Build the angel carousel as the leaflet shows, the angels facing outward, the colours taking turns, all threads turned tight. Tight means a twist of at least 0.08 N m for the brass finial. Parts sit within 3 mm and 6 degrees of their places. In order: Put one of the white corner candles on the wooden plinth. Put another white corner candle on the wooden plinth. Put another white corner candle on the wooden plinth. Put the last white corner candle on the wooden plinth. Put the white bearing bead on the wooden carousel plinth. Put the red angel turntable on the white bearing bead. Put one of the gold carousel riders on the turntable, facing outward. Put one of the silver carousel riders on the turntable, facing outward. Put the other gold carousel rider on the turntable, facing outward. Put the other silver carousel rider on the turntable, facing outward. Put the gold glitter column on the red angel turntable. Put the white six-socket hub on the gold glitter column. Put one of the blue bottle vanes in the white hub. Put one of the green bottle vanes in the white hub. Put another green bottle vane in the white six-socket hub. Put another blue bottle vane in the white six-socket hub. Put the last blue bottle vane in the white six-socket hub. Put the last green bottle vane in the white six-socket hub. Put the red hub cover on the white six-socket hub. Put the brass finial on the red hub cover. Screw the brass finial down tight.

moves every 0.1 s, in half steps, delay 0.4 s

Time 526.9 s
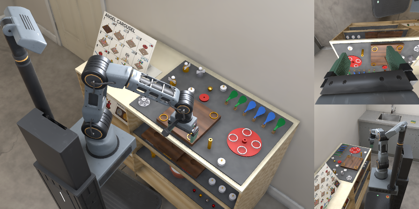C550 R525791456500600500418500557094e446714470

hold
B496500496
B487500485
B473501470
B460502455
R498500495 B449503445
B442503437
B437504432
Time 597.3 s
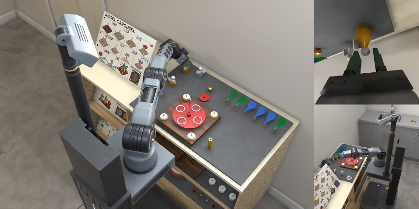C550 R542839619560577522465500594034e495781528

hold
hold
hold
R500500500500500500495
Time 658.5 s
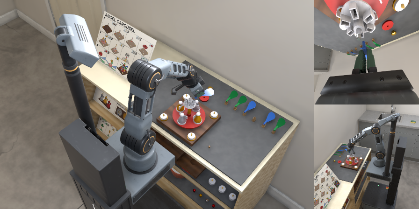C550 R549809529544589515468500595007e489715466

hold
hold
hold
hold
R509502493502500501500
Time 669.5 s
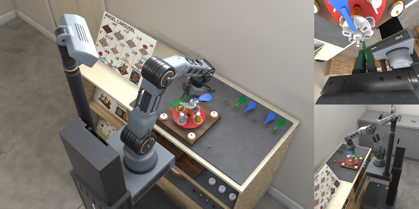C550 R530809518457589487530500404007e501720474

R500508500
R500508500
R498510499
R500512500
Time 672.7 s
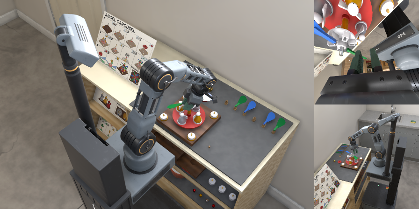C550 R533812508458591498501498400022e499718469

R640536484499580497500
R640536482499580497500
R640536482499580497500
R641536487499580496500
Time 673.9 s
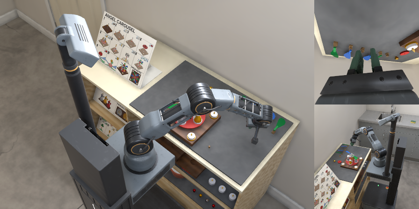C550 R617834498505591540401498515022e540745463

R546528519501530496500
R521518512501514498500
hold
hold
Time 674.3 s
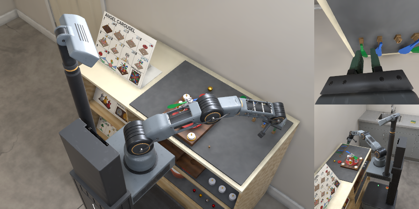C550 R642840503523592532420499561022e551766468

R499500502
hold
hold
hold
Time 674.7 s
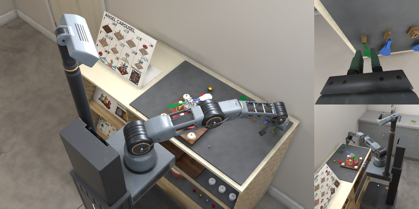C550 R646843505527592530426499568022e553776470

R505506504499502497500
R508514507
R509520510
R506520506
R503512503
hold
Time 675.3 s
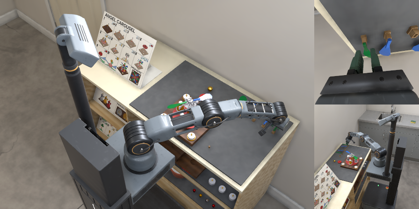C550 R647843505528591530427500568022e553776470

hold
R500500500500500500484
hold
hold
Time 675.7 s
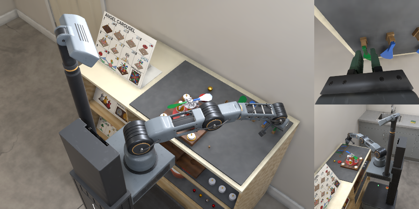C550 R648847506528591529427501568022e554782471

hold
hold
hold
hold
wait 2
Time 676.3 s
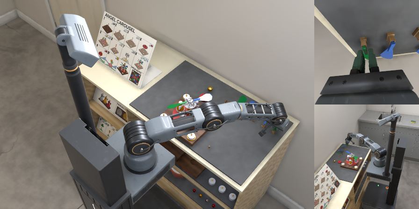C550 R648847507528591529427501568009e554782471

hold
R500484500
R498466499
R494452500
R485454499500504500500
R467460503500514500500
R444464508500526500500
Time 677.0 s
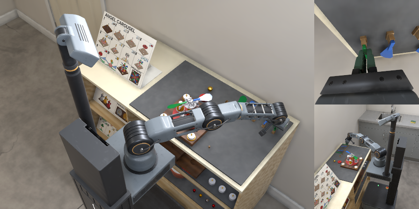C550 R648845507528591529427501568007e554782471

R419466513500538500500
R401466516501546498500
R386466516501550498500
R378466516501554498500
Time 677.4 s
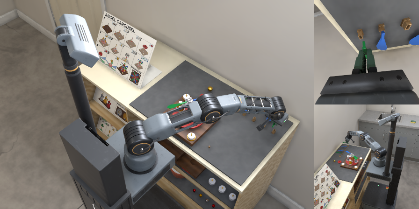C550 R643836507530591528432501573007e551769471

R375466517500556500500
R374464519500556500500
R374464519500556500500
R373464516498556499500
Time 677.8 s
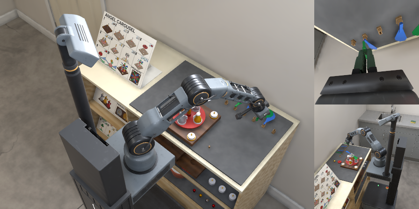C550 R622829510539590517459501591007e537744473

R373464516498556499500
R375464517499558497500
R375464517498558499500
R373462516498556499500
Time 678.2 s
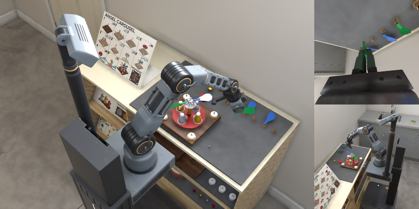C550 R596821513544590501498500600007e518729476

R378464516498554499500
R386468515498550499500
R412482513497540501500
R446498508497528501500
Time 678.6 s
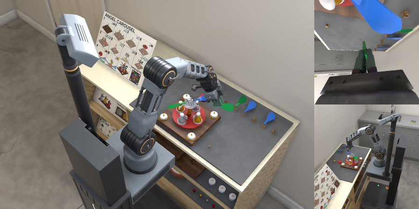C550 R569814517542589483538500593007e502721475

R475506504497516501500
hold
hold
R500500500
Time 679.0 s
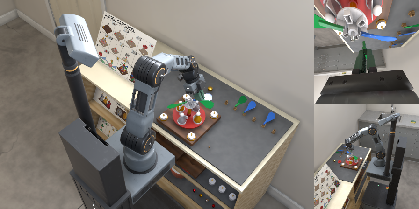C550 R548808519536589471564500576007e493718474

hold
hold
hold
R498504487500502500500
R496506475
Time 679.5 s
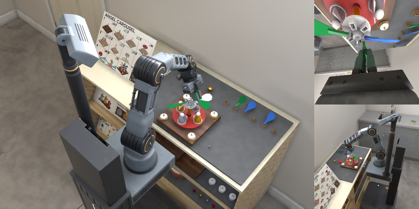C550 R546809520534589468568501573007e493718475

R497506480
R498506493
R500508500
R500510500
R500510500
R500512500
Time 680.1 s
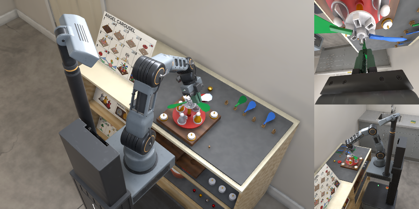C550 R546810516533589468569501573007e492718473

hold
hold
hold
R500508500
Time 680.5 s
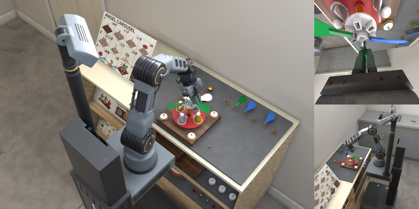C550 R546812516533589468569501573007e493718474

R500514500
R500512500
hold
hold
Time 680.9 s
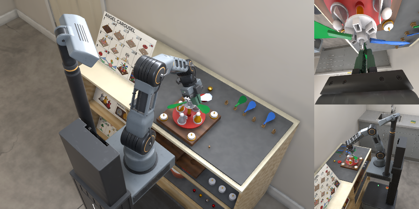C550 R546813516533589468569501573007e493718475

R500500500501500498508
hold
hold
hold
hold
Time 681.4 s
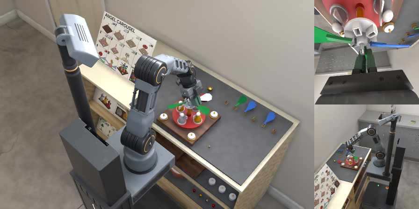C550 R546815516533589468569501573007e494719476

hold
hold
hold
R508482503500498500507
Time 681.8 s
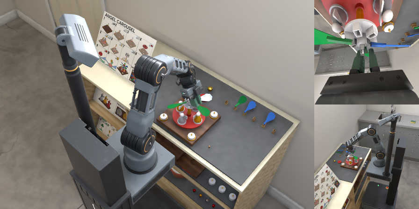C550 R546815516534588468569500573015e493719476

R521468506501490503500
R557468512501470503500
R596478522501452503500
R623484529501438503500
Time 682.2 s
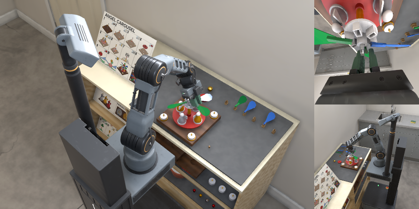C550 R546815516534588468569500573015e493719476

R635488533501432503500
R637498532501428503500
R637510534501426503500
R626536532502424501500
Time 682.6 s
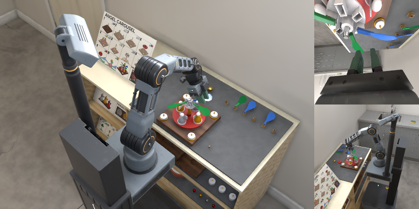C550 R557809519538589476553500585022e495719474

R614564530500422500500
R597592526499424502500
R581608523499426502500
R568610518502432501500
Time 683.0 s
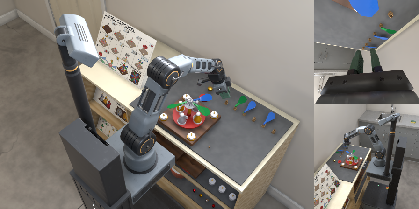C550 R585808526542590497506501600022e508724477

R558600516502440501500
R541578515500458500500
R523554513500474500500
R508526507
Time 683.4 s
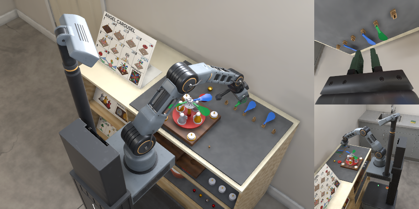C550 R605825532536591518454501589022e526737482

hold
R500502500
hold
hold
